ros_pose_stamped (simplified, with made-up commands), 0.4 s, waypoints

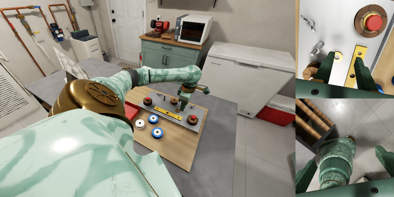R 374 -171 163, 0 0 -100, 0 -100 0, 110. L 473 405 86, 1 0 -100, -84 -55 -1, 38. Base. Head 64 42. Camera 84 75 575, 32 66 -68, 90 -44 0
right_pose: {position: {x: 0.3739, y: -0.1714, z: 0.1635}, orientation: {x: 1.000, y: 0.000, z: 0.000, w: 0.000}}
right_gripper: {position: 0.1100}
left_pose: {position: {x: 0.4727, y: 0.4054, z: 0.0864}, orientation: {x: -0.879, y: 0.476, z: -0.005, w: 0.000}}
left_gripper: {position: 0.0378}
base: {forward: 0.0000, left: 0.0000, turn_left: 0.000}
head: {pan: 1.115, tilt: 0.741}

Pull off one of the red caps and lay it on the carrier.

right_pose: {position: {x: 0.3741, y: -0.1716, z: 0.1634}, orientation: {x: 1.000, y: 0.000, z: 0.000, w: 0.000}}
left_pose: {position: {x: 0.4836, y: 0.3312, z: 0.0948}, orientation: {x: -0.879, y: 0.476, z: -0.004, w: 0.000}}
left_gripper: {position: 0.0348}
